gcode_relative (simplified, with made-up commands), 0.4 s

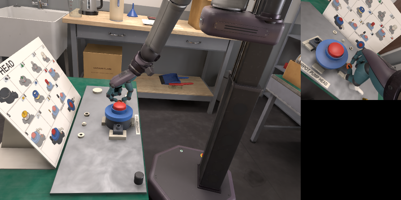R 414 244 62, 0 1 -100, 89 46 0, 7, tips 18 31 107, 18 62 108, 6 44 68, -10 42 60, -22 41 54. Camera 199 975 512, 11 -87 -49, -97 -19 12

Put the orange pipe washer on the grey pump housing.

G91 G1 X0.0 Y0.0 Z-14.6 A0.0 B0.0 C0.0 S3.0
